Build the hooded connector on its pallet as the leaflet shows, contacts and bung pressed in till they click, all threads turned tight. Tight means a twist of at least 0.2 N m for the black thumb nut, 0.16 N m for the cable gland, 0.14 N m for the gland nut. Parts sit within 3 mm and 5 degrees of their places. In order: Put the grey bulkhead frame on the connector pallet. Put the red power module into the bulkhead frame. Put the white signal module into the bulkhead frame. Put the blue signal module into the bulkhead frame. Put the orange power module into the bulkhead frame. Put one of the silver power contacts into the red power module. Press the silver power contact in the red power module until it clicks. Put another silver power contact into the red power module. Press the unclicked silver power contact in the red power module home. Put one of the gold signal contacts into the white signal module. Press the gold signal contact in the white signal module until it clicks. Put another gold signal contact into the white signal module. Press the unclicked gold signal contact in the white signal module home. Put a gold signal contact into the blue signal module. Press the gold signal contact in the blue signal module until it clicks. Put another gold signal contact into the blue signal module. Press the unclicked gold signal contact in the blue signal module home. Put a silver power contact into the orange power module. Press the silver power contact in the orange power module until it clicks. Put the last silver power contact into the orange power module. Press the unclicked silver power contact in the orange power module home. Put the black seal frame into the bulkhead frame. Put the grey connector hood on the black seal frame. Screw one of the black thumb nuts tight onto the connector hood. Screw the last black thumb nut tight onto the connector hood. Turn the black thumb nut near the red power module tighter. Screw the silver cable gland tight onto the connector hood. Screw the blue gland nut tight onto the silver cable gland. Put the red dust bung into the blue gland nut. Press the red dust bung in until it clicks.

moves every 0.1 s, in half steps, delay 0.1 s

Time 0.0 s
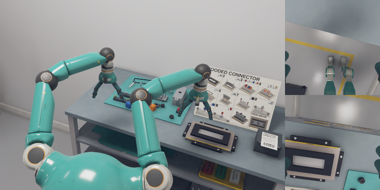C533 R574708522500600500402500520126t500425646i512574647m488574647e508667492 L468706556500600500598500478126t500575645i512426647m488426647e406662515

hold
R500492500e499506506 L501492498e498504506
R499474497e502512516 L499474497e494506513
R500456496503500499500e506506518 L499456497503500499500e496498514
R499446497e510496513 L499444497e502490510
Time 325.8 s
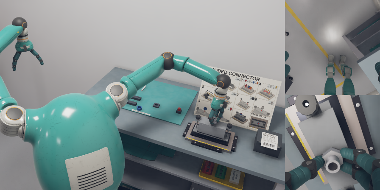C533 R606730543500600500582500557022t500480645i512519646m488518646e542666581 L352691607500600500590500544126t500575645i512426647m488426647e329658540

R500502500498610499500t500518492i500484494m500487495
R500502500500610500500t500506498i500494499m500496499
R502500501500600500500t500499500i500501500m500501500
R501500498499564502500t500498500i500502500m500502500
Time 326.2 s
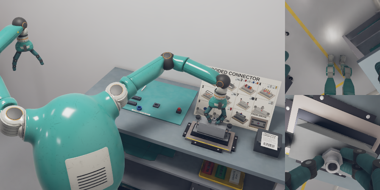C533 R606730543500600500598500480023t500479645i512519646m488518646e542667581 L352691607500600500590500544126t500575645i512426647m488426647e329658540

R500502500500524500500t500498500i500504500m500503500
Rt500497500i500505500m500505500
Rt500493500i500507500m500508500
hold
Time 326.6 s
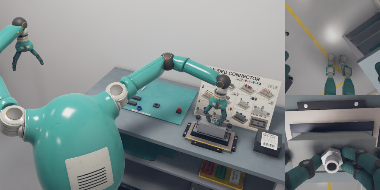C533 R606730543500600500592500462031t500475645i512524647m488522646e542667581 L352691607500600500590500544126t500575645i512426647m488426647e329658540

Rt500497500m500505500
hold
hold
R500500500500492500500
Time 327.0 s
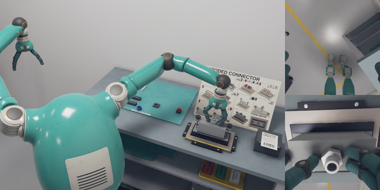C533 R606730543500600500592500462041t500471645i512528646m488528646e542667581 L352691607500600500590500544126t500575645i512426647m488426647e329658540

R500498500500454500500
R500498500500414500500
R500500500500396500500
R501500498502392501500
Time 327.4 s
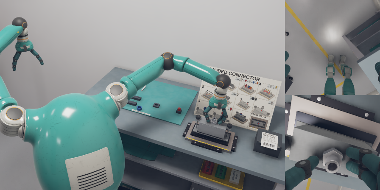C533 R606730543500600500600500504041t500471645i512528646m488528646e542667581 L352691607500600500590500544126t500575645i512426647m488426647e329658540

R501500498502390501500
R500500500502390501500
R500500500500390500500
R502498501500390500500
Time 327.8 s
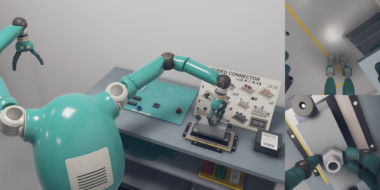C533 R606730543500600500566500575041t500471645i512528646m488528646e542666580 L352691607500600500590500544126t500575645i512426647m488426647e329658540

R502498501502390501500
R500500500502390501500
R500500500502390501500e497490497
R500500500500390500500
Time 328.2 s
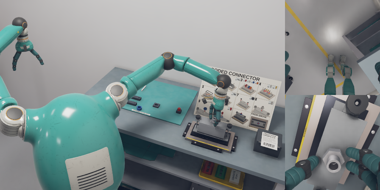C533 R606730543500600500481500598041t500471645i512528646m488528646e542665580 L352691607500600500590500544126t500575645i512426647m488426647e329658540

R502500501500392500500
R502500501502392501500
R500500500502390501500
R500500500502390501500
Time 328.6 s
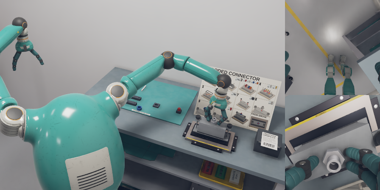C533 R606730543499600500422500562041t500471645i512528646m488528646e542665579 L352691607500600500590500544126t500575645i512426647m488426647e329658540

R499498502502390501500
R499500502502392501500
R500500500503390499500
R500500500501390498500
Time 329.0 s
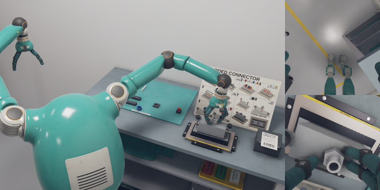C533 R606730543499600500401499486041t500471645i512528646m488528646e542664579 L352691607500600500590500544126t500575645i512426647m488426647e329658540

R499500502500390500500
R499498502500390500500
R500498500502390501500
R500500500502392501500t500503500i500496500m500497500
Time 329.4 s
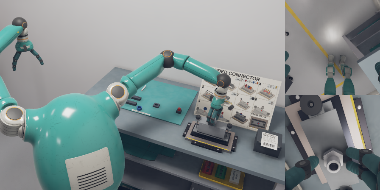C533 R606729543500600500443500418041t500471645i512528646m488528646e542663579 L352691607500600500590500544126t500575645i512426647m488426647e329658540

R500500500502390501500t500504500i500495500m500496500
R500500500502398501500t500504500
R500500500500434500500t500504500i500495500m500496500
R500500500500476500500t500504500i500495500m500496500
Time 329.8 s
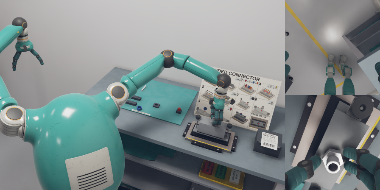C533 R606729543500600500514500401033t500475645i512524646m488525646e542662579 L352691607500600500590500544126t500575645i512426647m488426647e329658540

Rt500504500i500495500
Rt500504500i500495500m500496500
Rt500499500i500499500m500501500
R500500500500502500500t500509497i500493497m500493498
R500500500500512500500t500519492i500485494m500486495
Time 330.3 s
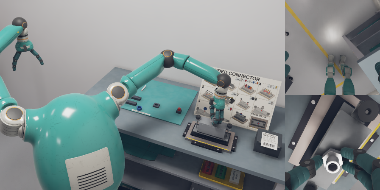C533 R606729543500600500518500402027t500477645i512520647m488522646e542662579 L352691607500600500590500544126t500575645i512426647m488426647e329658540

R500500500500548500500t500526488i500480492m500481493
R500500500498586499500
R501498498498606499500t500524489i500480492m500483494
R501498498498610499500t500518493i500484494m500487496
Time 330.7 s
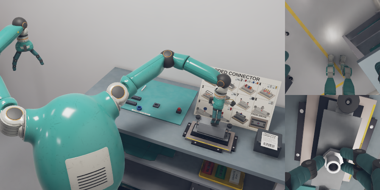C533 R606729543500600500475500403022t500480644i512519646m488519645e542663579 L352691607500600500590500544126t500575645i512426647m488426647e329658540

R501498498498610499500t500519493i500483494
R501498498498610499500t500521491i500481493m500485495
R501498498498610499500t500524489i500479492m500483494
R501500498498610499500
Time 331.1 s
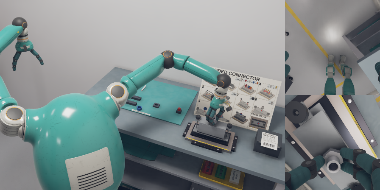C533 R606729543500600500412500452022t500480644i512519646m488519646e542664579 L352691607500600500590500544126t500575645i512426647m488426647e329658540

R498500499498608499500
R498498499500610500500
R498498499500610500500
R498498499498610499500t500521491i500481493m500485495
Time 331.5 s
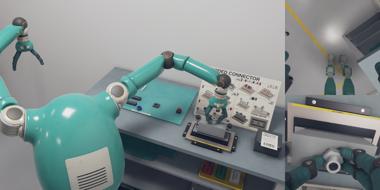C533 R606730543500600500408500539022t500480644i512519646m488519646e542665580 L352691607500600500590500544126t500575645i512426647m488426647e329658540

R498498499498610499500t500523490i500479492m500483494
R500498500498610499500
R500498500498610499500t500521491i500481493m500485495
R500498500498610499500t500522490i500480492m500484494
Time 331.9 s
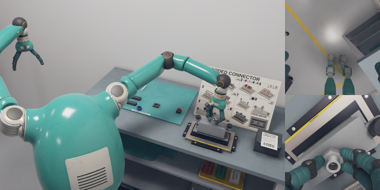C533 R606730543500600500456500590022t500480644i512519646m488519646e542665580 L352691607500600500590500544126t500575645i512426647m488426647e329658540

R499498502500610500500t500521491i500481493m500485495
R499498502500610500500t500518493i500484494m500488496
R500498500498610499500t500516494i500485495m500489497
R500498500498608499500t500519492i500483494m500487496
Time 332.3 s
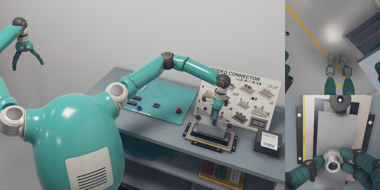C533 R606730543500600500535500594022t500480645i512519646m488519646e542666580 L352691607500600500590500544126t500575645i512426647m488426647e329658540

R502498501498610499500t500518493i500484494m500488496
R502500501500610500500t500517493i500485494m500490496
R502498501500610500500t500518492m500489496
R502498501500610500500t500515494i500488496m500491497
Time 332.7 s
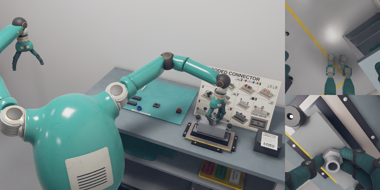C533 R606730543500600500592500540022t500479645i512519646m488519646e542666581 L352691607500600500590500544126t500575645i512426647m488426647e329658540

R502498501497610501500t500505498i500496499m500497499
R502498501497602501500t500499500i500501500m500501500
R500500500500566500500t500498500i500502500m500502500
R500500500t500498500i500504500m500503500
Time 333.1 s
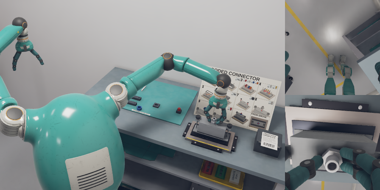C533 R606730543499600500594500466026t500477645i512519646m488519646e542667581 L352691607500600500590500544126t500575645i512426647m488426647e329658540

R500500500500504500500t500497500i500505500m500504500
Rt500494500i500507500m500507500
Ri500506500m500506501
Rt500497500
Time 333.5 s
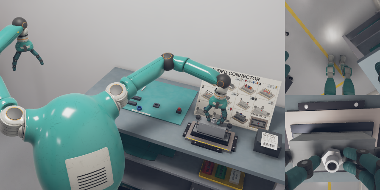C533 R606730543500600500592500462038t500471645i512526646m488526646e542667581 L352691607500600500590500544126t500575645i512426647m488426647e329658540

R499500502500492500500
R500500500500454500500m500501500
R500500500502414501500m500501500
R499500497502396501500
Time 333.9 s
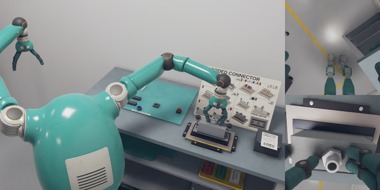C533 R606730543500600500599500484041t500470645i512528647m488528647e542667581 L352691607500600500590500544126t500575645i512426647m488426647e329658540

R499500497502392501500e500490496
R500500500500390500500
R500500500502388501500
R500500500502390501500
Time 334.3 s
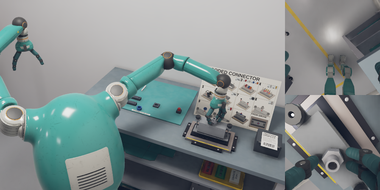C533 R606730543500600500580500560041t500470645i512528647m488528647e542666580 L352691607500600500590500544126t500575645i512426647m488426647e329658540

R500500500502390501500
R502500501501390498500
R501500498501390498500
R500500500502390501500
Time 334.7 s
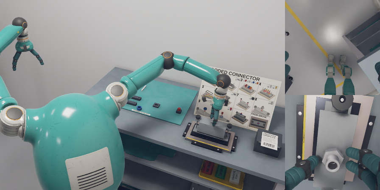C533 R606730543500600500502500600041t500470645i512528647m488528647e542665580 L352691607500600500590500544126t500575645i512426647m488426647e329658540

R500500500501390503500
R502500501500390500500
R502500501501390498500
R500500500502390501500
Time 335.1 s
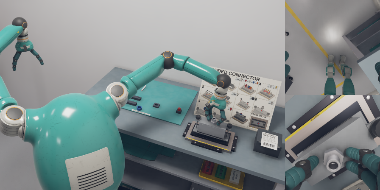C533 R606729543500600500436500577041t500470645i512528647m488528647e542665580 L352691607500600500590500544126t500575645i512426647m488426647e329658540

R500500500502390501500
R500500500502390501500
R499500502500392500500
R499500502500390500500
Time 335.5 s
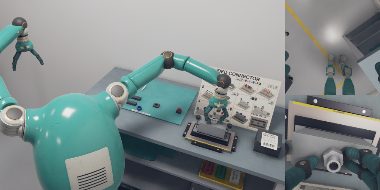C533 R606730543500600500400500496041t500470645i512528647m488528647e542664580 L352691607500600500590500544126t500575645i512426647m488426647e329658540

R499500502502390501500
R500500500502390501500
R500500500502390501500
R500500500500390500500
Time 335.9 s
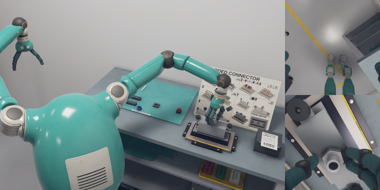C533 R606730543500600500427500432041t500470645i512528647m488528647e542663579 L352691607500600500590500544126t500575645i512426647m488426647e329658540

R499500502502390501500t500504500i500496500m500496500
R499500502502390501500t500505500i500495500m500495500
R500500500502398501500m500495500
R500500500501434498500t500505500i500495500m500495500
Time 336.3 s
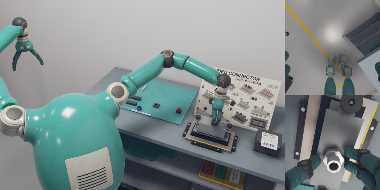C533 R606729543499600500499500400034t500474645i512525646m488525647e542663579 L352691607500600500590500544126t500575645i512426647m488426647e329658540

Rt500505500i500495500m500495500
R500500500500496500500i500495500m500495500
Rt500499500i500495500m500499500
Rt500505499i500497499m500496499
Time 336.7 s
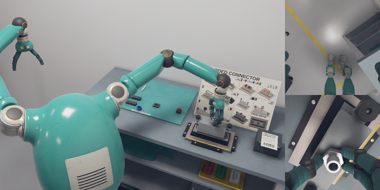C533 R606729543500600500519500402026t500478646i512520647m488521647e542662579 L352691607500600500590500544126t500575645i512426647m488426647e329658540

Rt500516494i500490496m500489496
R499500502500504500500t500524489i500484493m500482493
R500500500500512500500t500518492i500487495m500486495
R500500500500548500500t500518493i500486495m500486495
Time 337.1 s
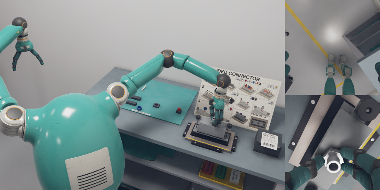C533 R606730543500600500515500401022t500480645i512519646m488519646e542662579 L352691607500600500590500544126t500575645i512426647m488426647e329658540

R501500498500586500500
R501500498500604500500
R501500498498610499500
R501500498498610499500t500519492i500485495m500486495
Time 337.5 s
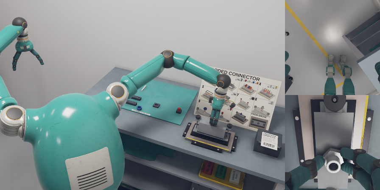C533 R606730543500600500447500415022t500480645i512519646m488519646e542663579 L352691607500600500590500544126t500575645i512426647m488426647e329658540

R500498500498610499500t500522491i500483494m500484494
R501500498500610500500t500524489i500481493m500482493
R501500498500610500500t500525488i500480492m500481492
R498498499498610499500m500481493
